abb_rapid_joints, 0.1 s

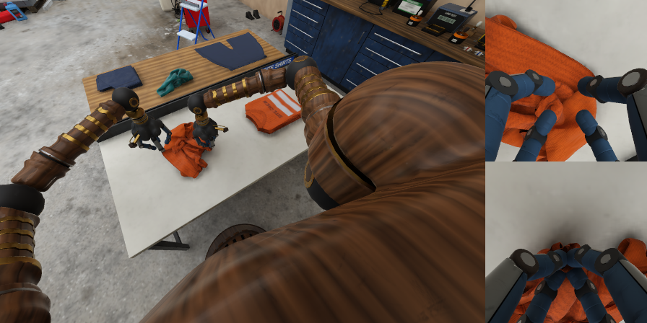R joints 44 80 -110 102 75 -73 -27, 648 -185 82, 0 0 -100, 0 100 0, 4, tips 0 -10 179, 12 0 179, -1 14 179, -15 2 179. L joints 24 71 -87 84 70 -91 -31, 734 43 151, 0 0 -100, 0 100 0, 44, tips 0 32 178, 31 0 179, 0 -31 179, -31 0 179. Torso joints 432. Base. Head -34 60. Camera 94 -38 838, 40 -28 -87, -56 -83 0
T_ROB_R: MoveAbsJ [43.6,79.7,-109.6,102.2,74.6,-73.3,-27.4], vmax, fine, tool0;
T_ROB_R: g_MoveTo 4.1;
T_ROB_R: Set_thumb [0.0,-10.1,179.3];
T_ROB_R: Set_index [11.9,0.2,179.3];
T_ROB_R: Set_middle [-0.7,13.6,179.0];
T_ROB_R: Set_ring [-14.8,1.8,179.0];
T_ROB_L: MoveAbsJ [24.3,70.8,-87.0,84.1,70.3,-90.9,-30.9], vmax, fine, tool0;
T_ROB_L: g_MoveTo 43.9;
T_ROB_L: Set_thumb [0.0,32.3,178.4];
T_ROB_L: Set_index [31.2,0.0,178.6];
T_ROB_L: Set_middle [0.0,-31.2,178.6];
T_ROB_L: Set_ring [-31.2,0.0,178.6];
Set_torso [431.7];
Set_base [0.0,0.0,0.0];
Set_head [-34.0,60.5];

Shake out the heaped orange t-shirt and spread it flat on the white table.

T_ROB_R: MoveAbsJ [45.1,81.0,-109.3,102.1,76.1,-73.3,-29.5], vmax, fine, tool0;
T_ROB_R: g_MoveTo 0.0;
T_ROB_R: Set_thumb [0.0,21.2,156.1];
T_ROB_R: Set_index [-30.5,-0.5,143.2];
T_ROB_R: Set_middle [-0.1,-28.3,144.8];
T_ROB_R: Set_ring [28.0,-0.2,144.1];
T_ROB_L: MoveAbsJ [20.8,70.8,-86.6,80.6,70.0,-89.8,-30.9], vmax, fine, tool0;
T_ROB_L: g_MoveTo 44.9;
T_ROB_L: Set_thumb [0.0,32.7,178.5];
T_ROB_L: Set_index [32.0,0.0,178.8];
T_ROB_L: Set_middle [0.0,-32.0,178.8];
T_ROB_L: Set_ring [-32.0,0.0,178.8];
